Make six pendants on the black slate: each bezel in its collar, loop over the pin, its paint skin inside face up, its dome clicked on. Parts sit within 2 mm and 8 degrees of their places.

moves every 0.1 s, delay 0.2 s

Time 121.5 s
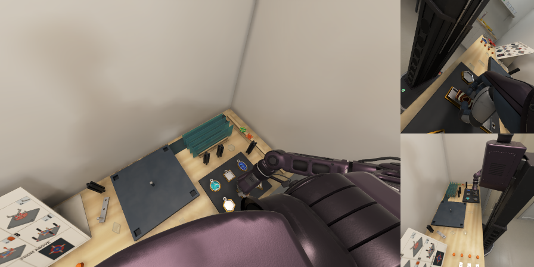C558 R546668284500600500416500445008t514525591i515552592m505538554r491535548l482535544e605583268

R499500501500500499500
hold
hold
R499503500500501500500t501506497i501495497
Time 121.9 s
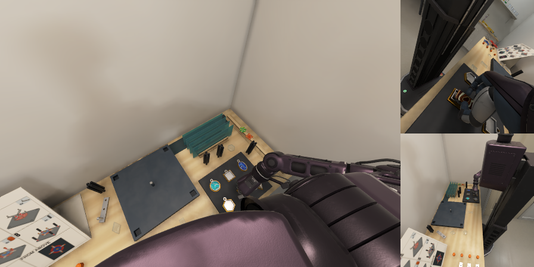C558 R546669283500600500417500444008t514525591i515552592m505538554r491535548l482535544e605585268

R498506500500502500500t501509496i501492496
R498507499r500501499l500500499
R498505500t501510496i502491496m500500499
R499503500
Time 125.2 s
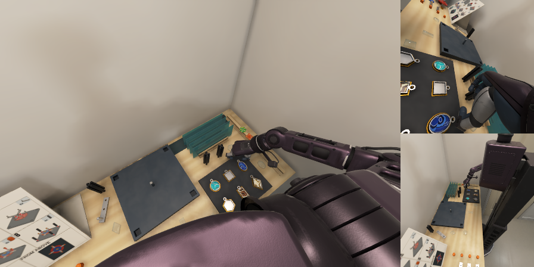C558 R540655316500600500401500517023t513515591i513564592m505537562r492534556l482533550e605582273

R515485541500533500500
R520485541500534499500
R524486540500534499500
R525492539501533500500
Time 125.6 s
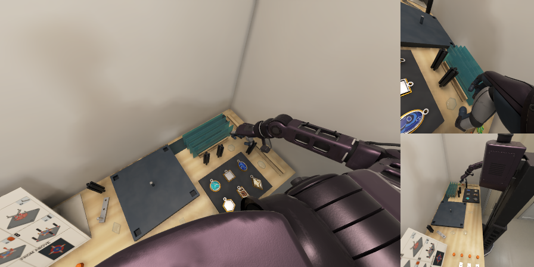C558 R545649333500600499419500559023t513515591i513564592m505537562r492534556l482533550e604581274

R525502539501533500500
R521517537500531500500
R514533534500528499500
R508543529500524499500
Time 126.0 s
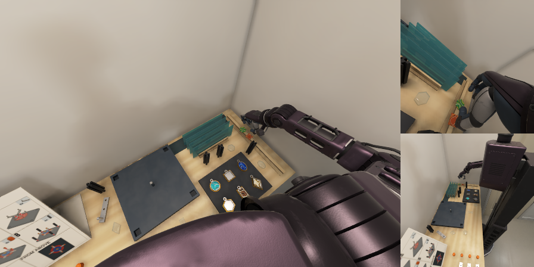C558 R555647350499600500453500588023t513515591i513564592m505537562r492534556l482533550e602586274

R504545523500519499500
R502539517500515499500
R500530512500511499500
R499519507
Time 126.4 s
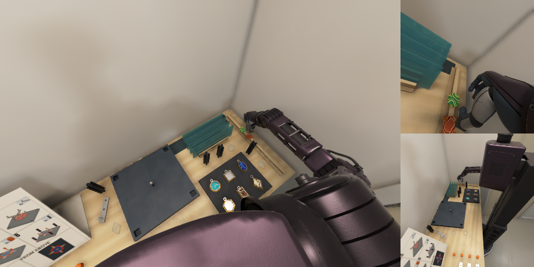C558 R559663361500600499483500599023t513515591i513564592m505537562r492534556l482533550e589602277

R499509503501502500500
R499502500501501500500
hold
R499499499
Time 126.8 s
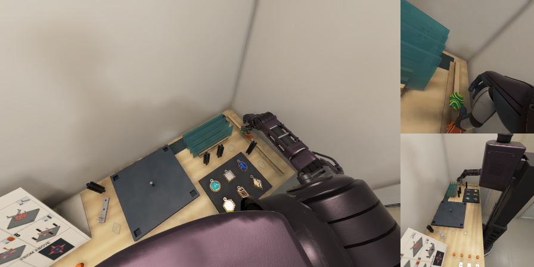C558 R559670364500600500491500600023t513515591i513564592m505537562r492534556l482533550e582607279

R499501499
R497507499500501500500
R495513498
R494515498500502500500
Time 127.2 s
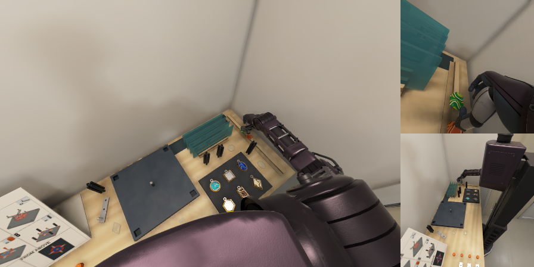C558 R559670364500600500491500600023t513515591i513564592m505537562r492534556l482533550e582607279

R496512498
R497507499
hold
hold
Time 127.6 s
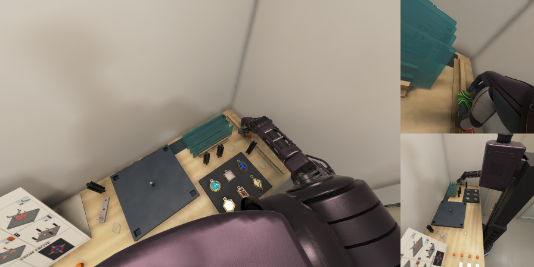C558 R558675363500600500493500600023t513515591i513564592m505537562r492534556l482533550e579610279

Rt501505500i501495500
hold
Rt501505500i501495500
Rt500501500i500499499
Ri500497498r500500499l500500499
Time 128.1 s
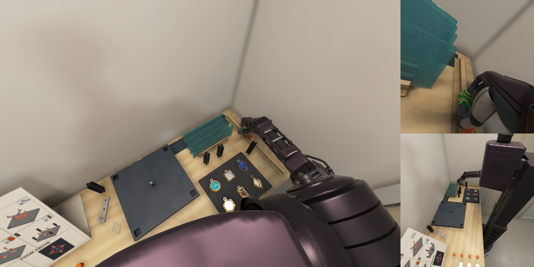C558 R558675363500600500493500600020t514517591i514562592m505537562r492534556l482533550e578610279

Rt500502499i501495498m500500497r500500497l500500498
hold
Rt500504499l500500498
Rm500500497r500500498l500500498
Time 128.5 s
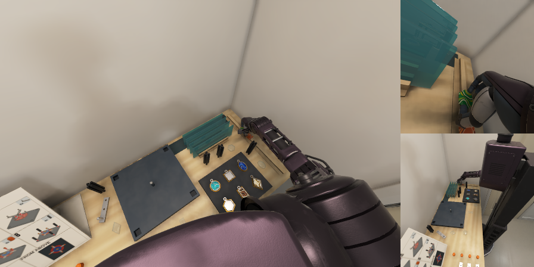C558 R558675363500600500493500600018t514518590i514559591m505537560r492534554l482533549e578610279

Ri500495499r500500498
Rm500500497r500500498l501500498
hold
R498494497500498499500m500500498r500501498l500501498
R497483492500495499500
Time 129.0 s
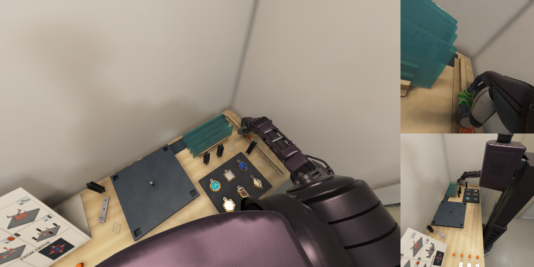C558 R558675363500600500493500600017t514518591i514559591m505537557r492534551l482533546e578610279

R496469488500492500500
R495457483500489501500
R493450480500487500500m500500499r500501499
R492447477500485500500
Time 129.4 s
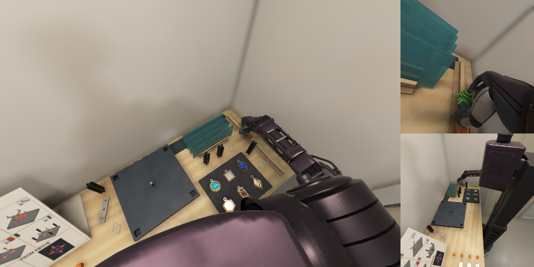C558 R557669360500600500487500599017t514518591i514559592m505537555r492534549l482534545e583608277

R490451473499482500500
R488457466499477501500
R486471459499473501500
R484488453500469500500
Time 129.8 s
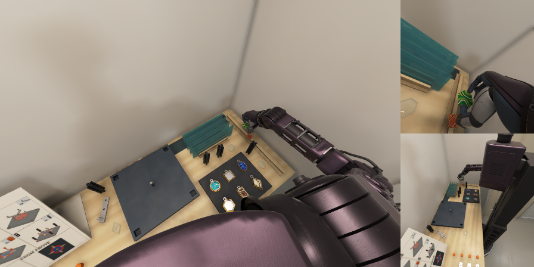C558 R554650352501600500467500595017t514518591i514559592m505537554r492535549l482534544e597595273

R483503450500467500500
R483513449499466501500
R483517450499466501500
R483519449499466500500
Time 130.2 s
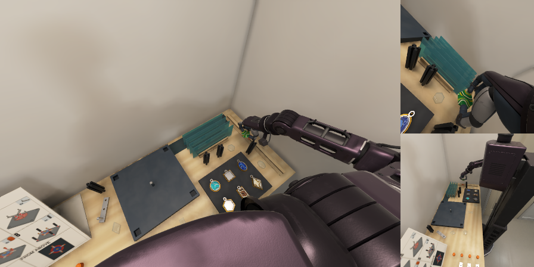C558 R549643337501600501437500578017t514518591i514559592m505537554r492535549l482534544e607578271

R483519449500467500500
R483518448500466501500
R483518449499466501500
R483518449499466500500
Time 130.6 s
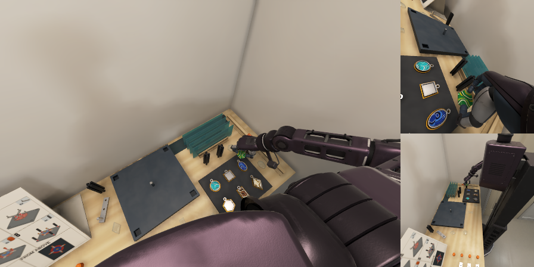C558 R542650314501600500407501536017t514518591i514559592m505537554r492535549l482534544e608571273

R483518449500466500500
R482519449500466500500
R483520452499468500500
R485521456499470500500
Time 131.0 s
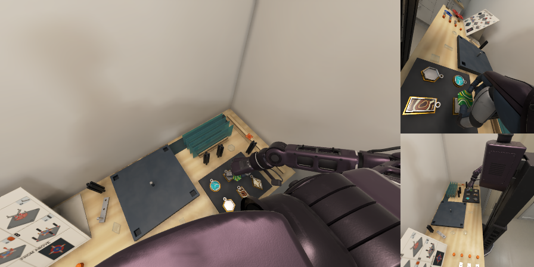C558 R536658293500600500401500490017t514518591i514559592m505537554r492535549l482534544e607578271

R488520464500476500500
R491517474500483500500
R494512485500490500500
R497506494
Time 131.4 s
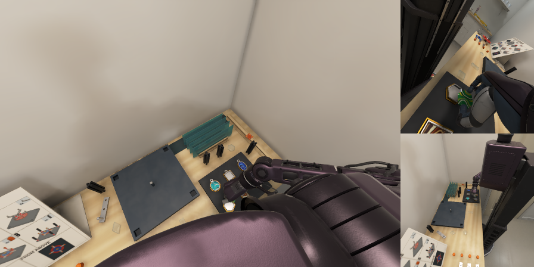C558 R531666276500600500413500451017t514518591i514559592m505537554r492535549l482534544e602589268

hold
hold
hold
hold
R499503499500499500500t500507497i501493498l500500499
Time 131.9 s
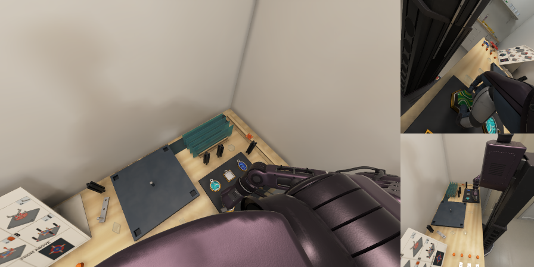C558 R530669272500600500418500443017t514518591i514559592m505537554r492535549l482534544e600593267

R498506499500498500500t500508497i501491497r499501499l500501499
R498507499500498500500m500501499
R499505500t501509497i502490497
R499503500r500500499l500500499
R499502500t500507498i501492498
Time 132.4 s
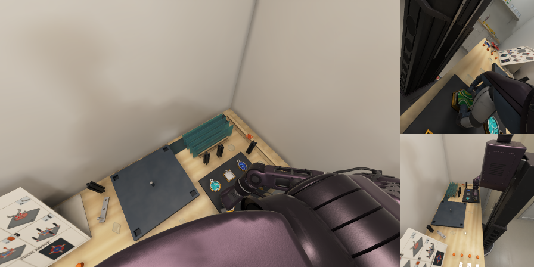C558 R529671272499600500419500442017t514519591i514559592m505537554r491536548l482535543e600594267

Rt500502499i500497499l501500500
R499501500500500499500t499499500i499501500r500500501l500500501
R499501500t499497500i499504500r500500501
Rt499496500i499505500
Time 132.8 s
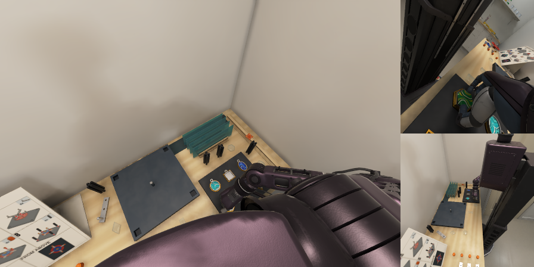C558 R529672272499600500419499442018t514518591i514559592m505538553r491536547l482535543e599595267

Rt500497500
Rm500499501
Ri500501500m500499504r500500501l501499502
R499498500m500499506r500500503
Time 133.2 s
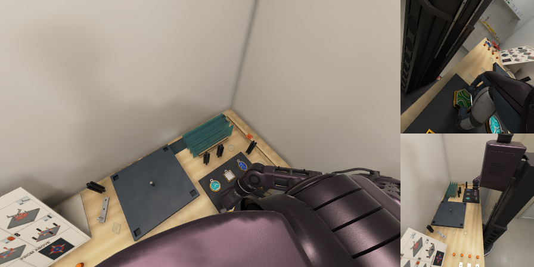C558 R529672272500600500419500442023t513515591i513563592m505538553r491536548l481535544e599595267

R498491501m500499506r500498505l501498504
R498484502m500500505r500499503
R497482504l500500502
R496485504m500500502r500500502l500500501
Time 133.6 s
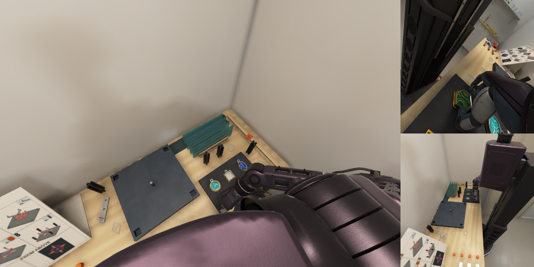C558 R529671272500600500419500442023t514515591i513564592m505537559r491535551l482534546e599594267

R496492503l500500501
Rm500500501
Rr500500501l500500501
Rr500500501l500500501
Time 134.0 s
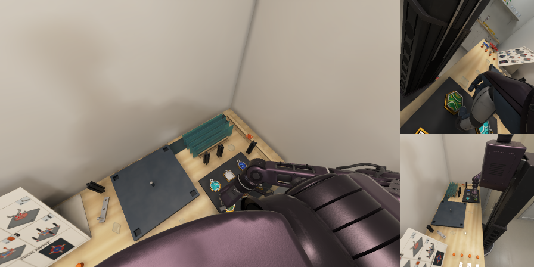C558 R528665273500600500419500442023t514515591i513564592m505536562r492534554l482533548e601592269

hold
R502498506500503500500t500502499i500498499r500499501l501500501
R506494516501508501500t500505499i501495498m500500499r500499499l501500499
R512490528502514501500t500501499i500498499m499500500r500499500l501500500
R517487537502519501500t500504499i500496499m500500499r500500499l500500499
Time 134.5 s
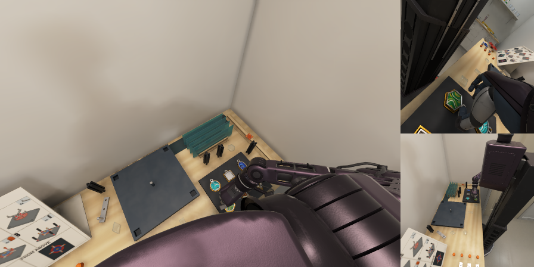C558 R529665275500600500417500444022t514515590i513563591m505537562r492534555l482533550e601592269

R520486544502522501500t500499500i500499500m500500501r500500501l500500501
R521485547502524501500t500503500i500496500m500500499r500501499l500500499
R521484547503525500500t500499501i499502501m500500501r500500501l500500501
R522483547504525500500t500499501
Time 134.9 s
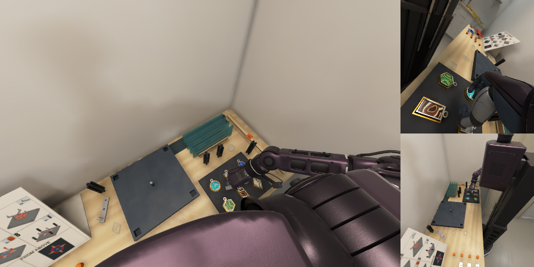C558 R536659290499600503405500467017t513518590i514559590m505537562r492534555l482533549e605581271

R521484546503524500500
R521484548503524500500i500501500
R521484548503525500500
R521484547504525499500
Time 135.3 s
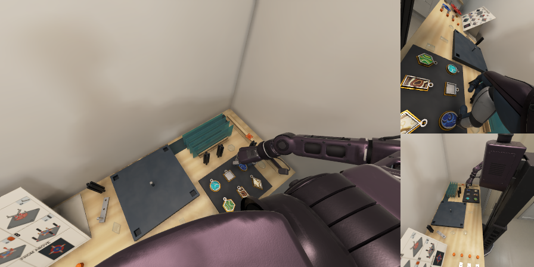C558 R545653309500600507400500501019t513517591i514561591m505537563r492534555l482533550e608569275

R521485547503524499500
R521487547503524499500
R521495546503524498500
R521507545503524498500
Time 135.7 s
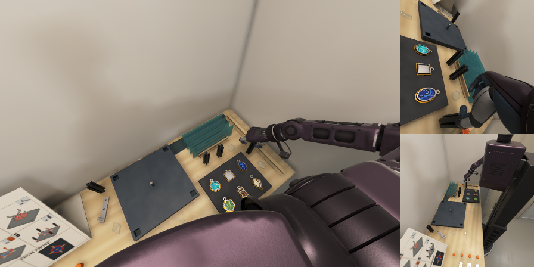C558 R554647328504599510406500535019t513517591i514561591m505537563r492534555l482533550e609562278

R519521541503522498500
R516534535502519498500
R512541528502515498500
R509543523501512498500
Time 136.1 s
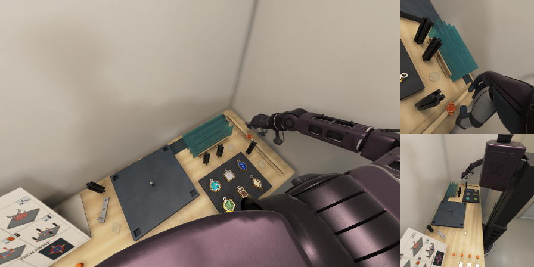C558 R563651346509599511422500562019t513517591i514561591m505537563r492534555l482533550e606572277

R506537517501509498500
R504528512501507499500
R502518507501504499500
hold
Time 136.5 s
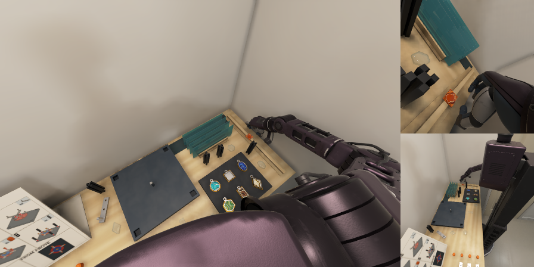C558 R567666355512599511433500574019t513517591i514561591m505537563r492534555l482533550e598590278

hold
hold
hold
hold
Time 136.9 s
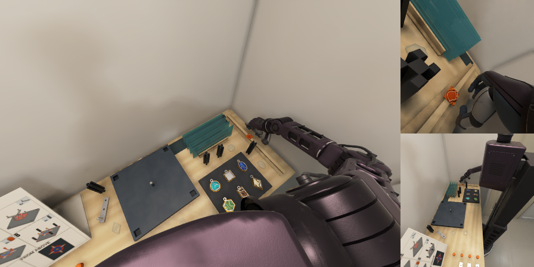C558 R567669356513599511435500576019t513517591i514561591m505537563r492534555l482533550e595594279

R496507495
R492514492
R490516490
R491512492
R494506495
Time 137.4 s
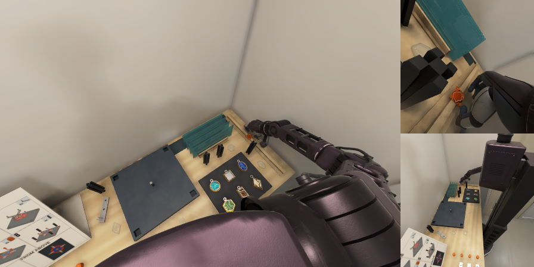C558 R566673354513599511435500576019t513517591i514561591m505537563r492534555l482533550e594595279

R497502498
hold
Rt501505500i501496501
hold
hold
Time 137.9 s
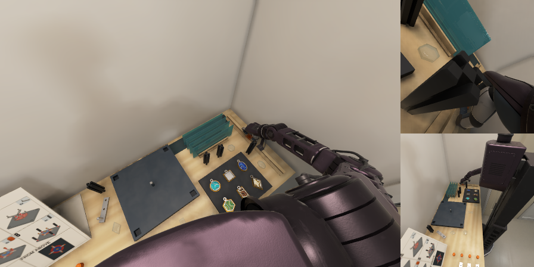C558 R564675353513599511435500576019t513517591i514561591m505537563r492534555l482533550e593598278

Ri500495500
Rt500499499i500498499m500500499
Rt500502498i500496498m500500497r500500498l500500498
Rl501500498
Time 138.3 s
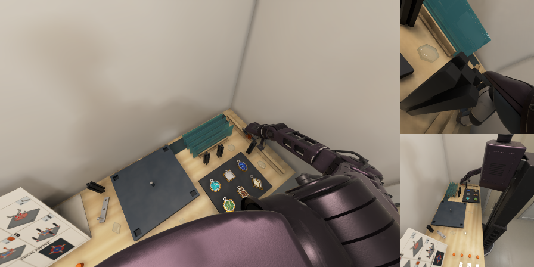C558 R564675353513599511435500576014t514521591i514558592m505537563r492534555l482533550e593598278

Rt500505499i500496499m500500497r500500497
Rt500504499m500500497l501500498
Ri501495499r500500498
Rm500500497r500500498l500500498
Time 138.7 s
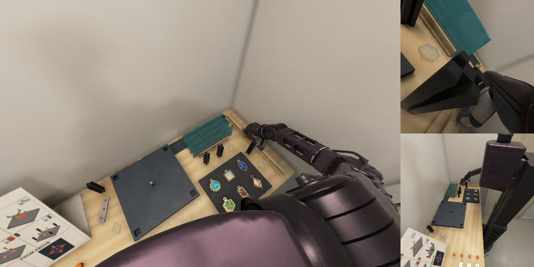C558 R564675353513599511435500576014t514520590i514558591m505537560r492534553l482533548e593598278

hold
R498494498500499500500m500500497r500500498l500500498
R496482495500497500500
R495466492500494500500
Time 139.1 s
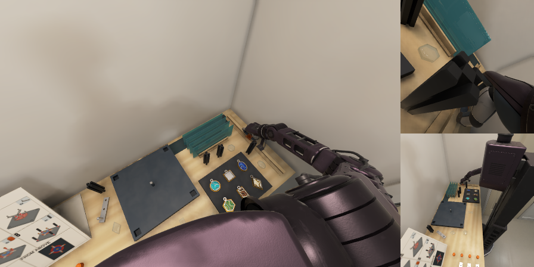C558 R564675353513599511435500576014t514520591i514558591m505537556r492533551l482533546e593597278

R493452489501491500500t500503499i500497499r500501499l500501499
R491445486500489500500t500502499m500500501l500501500
R489443484500487500500m500500502e523451501
R485452478499482500500t500503499r500501500
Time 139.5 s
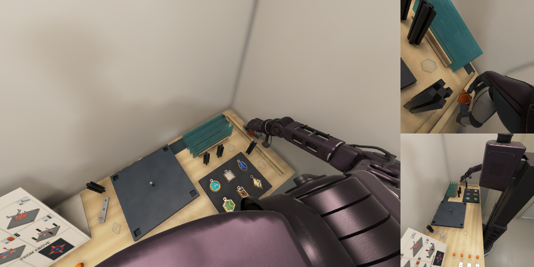C558 R562661350512598513428500569014t514520591i514557591m505537554r492534550l482533545e599589276

R479467469499474500500i500496499
R475488462500469500500t500505498i501495498m500500499
R473508458500466500500r500501499l500501499
R473521457500465501500
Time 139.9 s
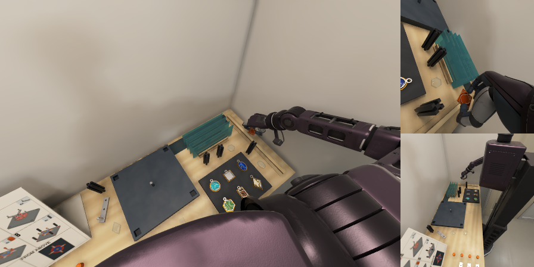C558 R556644340509598515411501546014t514520591i514557592m505537556r492535549l482534545e607570277

R472527457499464501500t500504499
R472529457499465501500
R472529458500465500500i500495499
R474529460500466500500
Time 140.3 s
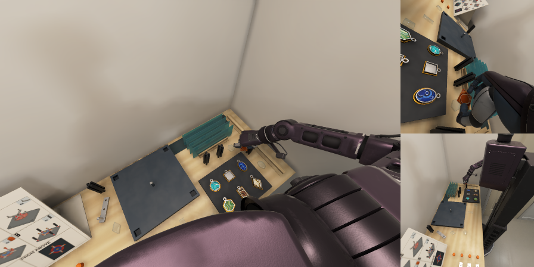C558 R546653323500598517400500500014t514520591i514557592m505537555r492536549l482535544e607573276

R475529462500468500500t500503498i500497499l500499501
R479526468500473500500i501496498m500500501r500500501
R485521477500481500500
R491514486500489500500t500503499r500499502
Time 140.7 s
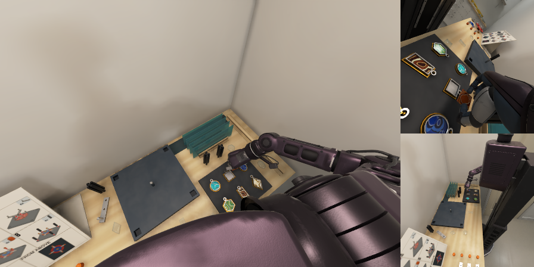C558 R535664307492598516410500456014t514520591i514557592m505537555r492536549l482534544e601588274

R496507494i500496499m500500501l501500501
R499502499500499499500
hold
hold
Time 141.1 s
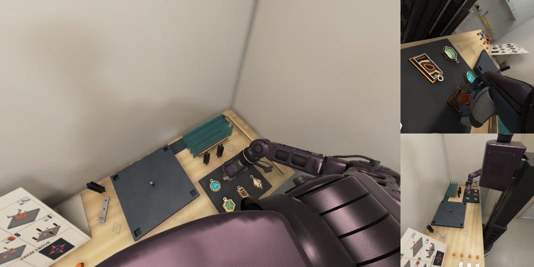C558 R533669302490598515417500444014t514521591i514558592m505537556r492535550l482534545e598594273

R499502498500499500500i501496498
R499505498t500504499i501495498
R499506498500499500500m500500499r499500499l500500499
R499505499
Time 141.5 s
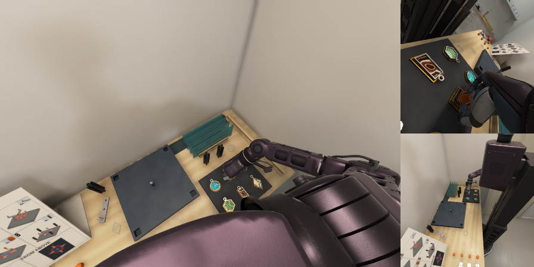C558 R533670302490598514418500443014t514521591i514557592m505537557r492535551l482534546e597594273

R499504499
R499502500t500503499i500496499
Rt500501500i500499500
Rt500499500i500501500
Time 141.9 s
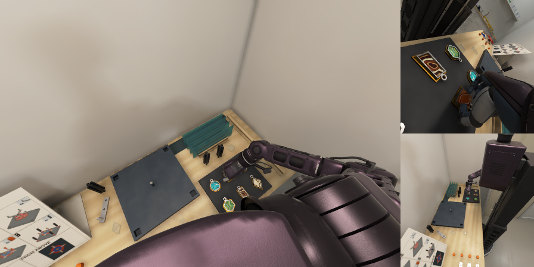C558 R533672301490598514418500443014t514520591i514557592m505537556r491535550l482534545e597595273

Rt500497500i500504500
Rt500496500i500505500
hold
hold
